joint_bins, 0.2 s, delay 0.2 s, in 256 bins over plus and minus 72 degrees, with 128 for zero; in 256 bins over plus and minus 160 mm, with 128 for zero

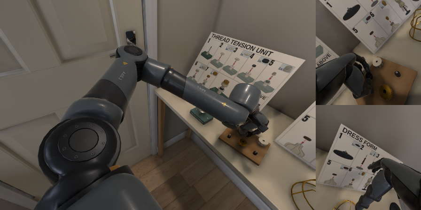R joints 95 67 -66 94 -108 95 -107, 592 -162 227, 0 0 -100, 88 -48 0, 96, tips 17 -13 122, 29 106 123, 6 107 125, -18 107 121. L joints 78 64 -86 116 54 -50 61, 590 70 18, -2 -2 -100, -92 40 1, 7, tips 17 -30 108, 25 -62 109, 6 -44 75, -13 -40 66. Torso joints 468. Camera 105 62 469, 49 55 -67, 75 -66 0

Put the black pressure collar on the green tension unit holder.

128 128 128 128 128 128 128 255 128 128 128 128 128 128 128 128 128 128 128 128 128 128 128 128 128 128 128 0 128 127 128 128 129 128 128 128 127 128 128 127 128
